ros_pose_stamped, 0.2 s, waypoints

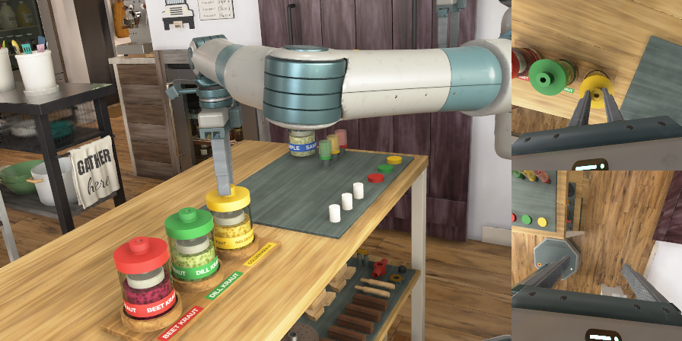R 348 -465 278, 0 0 -100, 0 -100 0, 128. L 569 427 154, 1 0 -100, 42 -91 0, 28. Base. Camera -35 1207 532, 53 -78 -34, -84 -53 -10
right_pose: {position: {x: 0.3484, y: -0.4649, z: 0.2775}, orientation: {x: -1.000, y: 0.000, z: 0.001, w: 0.001}}
right_gripper: {position: 0.1280}
left_pose: {position: {x: 0.5692, y: 0.4274, z: 0.1544}, orientation: {x: -0.976, y: -0.216, z: -0.005, w: 0.001}}
left_gripper: {position: 0.0284}
base: {forward: 0.0000, left: 0.0000, turn_left: 0.000}

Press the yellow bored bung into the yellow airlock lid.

right_pose: {position: {x: 0.3482, y: -0.4648, z: 0.2776}, orientation: {x: -1.000, y: 0.000, z: 0.001, w: 0.000}}
left_pose: {position: {x: 0.5689, y: 0.4285, z: 0.1526}, orientation: {x: -0.976, y: -0.218, z: 0.000, w: -0.001}}
left_gripper: {position: 0.0185}
base: {forward: 0.0001, left: 0.0000, turn_left: 0.000}
